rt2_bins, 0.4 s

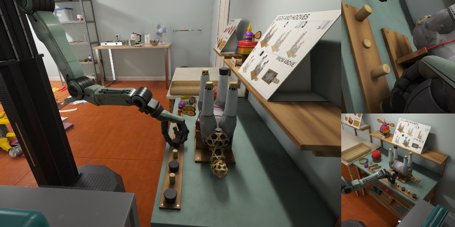R 687 -135 49, 19 -29 -94, 84 54 0, 30, tips 20 32 148, 31 82 150, 8 80 149, -14 49 75. Base. Camera 759 -864 544, -12 89 -43, 99 11 -3

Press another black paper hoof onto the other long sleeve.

0 130 135 196 129 128 131 221 128 128 128 128 128 128 128 128 128 128 129 126 128 128 128
